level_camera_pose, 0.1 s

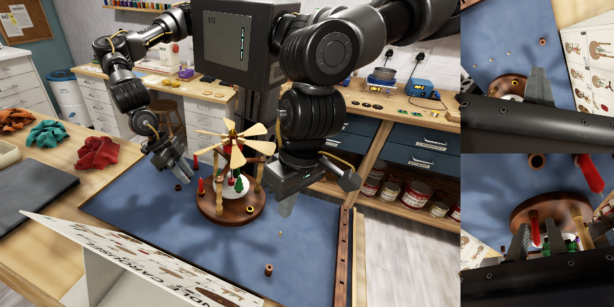R -120 493 548, 55 83 -12, 21 0 98, 27. L 119 357 306, 0 100 0, -84 0 -55, 0. Camera 587, 2 59 81, 100 -3 0
R470623387555583488521500598027 L530589326500600500416500445000

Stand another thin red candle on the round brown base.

R469619396552583480534502594027 L530589327500600500416500445000
